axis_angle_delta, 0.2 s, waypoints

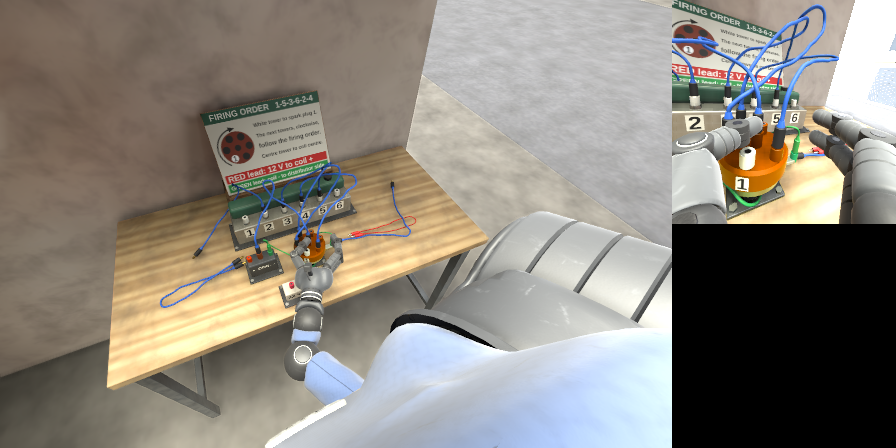R 592 -362 133, 74 -67 -1, -67 -74 9, 63, tips 0 -40 173, 15 47 177, -15 46 177. Base. Head -38 50. Camera 110 -54 899, 51 -40 -76, -62 -78 0

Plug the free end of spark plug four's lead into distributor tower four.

position: -1.1 1.7 1.6; rotation: 0.86 0.51 -0.08 3.6; gripper: 7.6; thumb: 0.0 -1.3 0.0; index: 0.0 0.0 0.0
base: 0.0 0.0 0.0
